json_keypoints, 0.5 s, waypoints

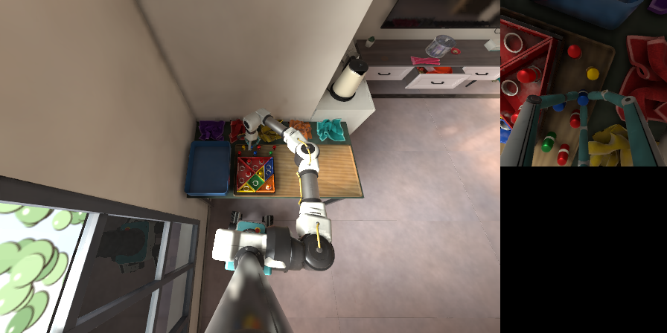R 636 60 766, 0 0 -100, 100 -9 0, 22, tips 0 -18 200, 14 8 200, -15 9 199. Base. Camera 78 3 1830, 36 4 -93, 11 -99 0
{"arm": {"points": [636.4, 60.1, 886.2, 615.1, 62.5, 766.3, 656.8, 58.5, 766.1], "thumb": [0.0, -18.1, 199.8], "index": [14.0, 8.3, 199.8], "middle": [-15.2, 9.0, 199.5]}, "base": [0.0, 0.0, 0.000]}

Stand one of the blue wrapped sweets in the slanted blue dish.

{"arm": {"points": [636.2, 60.4, 909.0, 623.3, 61.9, 789.0, 648.3, 59.5, 788.9], "thumb": [0.0, -11.1, 196.9], "index": [5.0, 3.2, 195.8], "middle": [-6.2, 3.0, 195.4]}, "base": [0.0, -0.1, 0.000]}
